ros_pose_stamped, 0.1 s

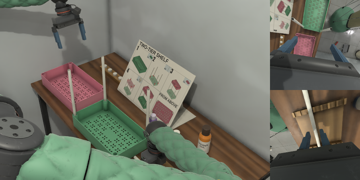R 624 -99 782, 0 0 -100, 100 -3 0, 32. L 619 457 1127, 0 -30 -95, -100 0 0, 110. Base. Camera -27 -769 1879, 51 62 -60, 78 -63 0
right_pose: {position: {x: 0.6237, y: -0.0987, z: 0.7823}, orientation: {x: -0.718, y: -0.696, z: 0.001, w: 0.002}}
right_gripper: {position: 0.0315}
left_pose: {position: {x: 0.6193, y: 0.4570, z: 1.1269}, orientation: {x: 0.700, y: -0.698, z: 0.108, w: 0.107}}
left_gripper: {position: 0.1100}
base: {forward: 0.0000, left: 0.0000, turn_left: 0.000}

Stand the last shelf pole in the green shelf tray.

right_pose: {position: {x: 0.6238, y: -0.0986, z: 0.7712}, orientation: {x: -0.718, y: -0.696, z: 0.001, w: 0.002}}
left_pose: {position: {x: 0.6194, y: 0.4572, z: 1.1267}, orientation: {x: 0.700, y: -0.698, z: 0.108, w: 0.107}}
